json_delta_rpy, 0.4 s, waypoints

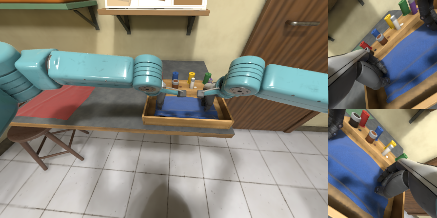R 605 -142 24, 0 -1 -100, 100 1 0, 14, tips 15 32 125, 21 61 125, 4 61 125. L 601 44 24, 1 0 -100, -100 -1 -1, 14, tips 15 -32 124, 21 -61 125, 4 -61 125. Base. Head 4 46. Camera 260 6 351, 69 5 -72, 7 -100 0

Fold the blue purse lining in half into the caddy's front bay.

{"right": {"position": {"x": -2.7, "y": -0.3, "z": -1.2}, "thumb": {"thumb_x": 1.0, "thumb_y": 0.0, "thumb_z": 0.0}, "index": {"index_x": 0.0, "index_y": 0.1, "index_z": 0.0}, "middle": {"middle_x": 0.0, "middle_y": 0.2, "middle_z": 0.1}}, "left": {"position": {"x": -3.8, "y": 0.2, "z": -1.3}, "thumb": {"thumb_x": 0.1, "thumb_y": 0.2, "thumb_z": -0.1}, "index": {"index_x": 0.0, "index_y": -0.2, "index_z": 0.1}, "middle": {"middle_x": -0.2, "middle_y": 0.1, "middle_z": -0.2}}, "base": {"forward": -0.1, "left": 0.0, "turn_left": 0.0}, "head": {"pan": -0.1, "tilt": 0.0}}
